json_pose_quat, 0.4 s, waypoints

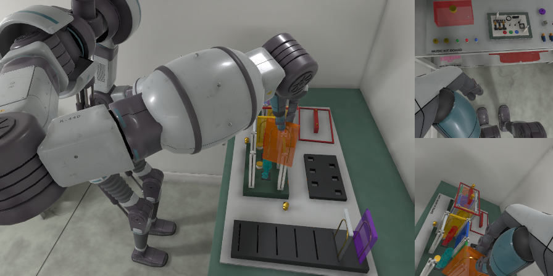R 664 -236 1183, 2 4 -100, 32 95 5, 3, tips 21 46 154, 33 69 155, 9 69 155. L 233 136 786, -56 -50 -66, -69 -15 71, 119, tips 21 14 152, 30 -130 154, 6 -130 154. Base. Camera 600 -828 1635, -17 74 -65, 98 16 -7
{"right": {"position": [0.664, -0.236, 1.183], "rotation": [0.007, 0.162, 0.986, 0.023], "gripper": 0.003, "thumb": [0.021, 0.046, 0.154], "index": [0.033, 0.069, 0.155], "middle": [0.009, 0.069, 0.155]}, "left": {"position": [0.233, 0.136, 0.786], "rotation": [0.402, 0.753, -0.511, -0.099], "gripper": 0.119, "thumb": [0.021, 0.014, 0.152], "index": [0.030, -0.130, 0.154], "middle": [0.006, -0.130, 0.154]}, "base": [0.000, 0.000, 0.000]}

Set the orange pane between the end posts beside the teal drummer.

{"right": {"position": [0.640, -0.203, 1.201], "rotation": [-0.002, 0.029, 0.999, 0.028], "gripper": 0.000, "thumb": [0.023, 0.064, 0.147], "index": [0.032, 0.061, 0.152], "middle": [0.008, 0.061, 0.151]}, "left": {"rotation": [0.402, 0.752, -0.514, -0.093]}}
